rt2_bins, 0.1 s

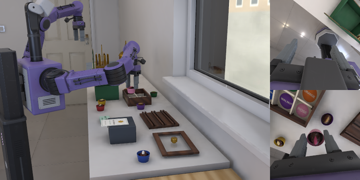R 502 -228 130, -1 0 -100, 31 -95 0, 47. L 441 333 370, 0 0 -100, 0 -100 0, 94. Base. Camera -341 -1511 509, 54 80 -25, 83 -56 -2

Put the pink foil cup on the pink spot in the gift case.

0 135 137 122 128 128 131 135 128 128 128 128 128 128 0 128 128 128
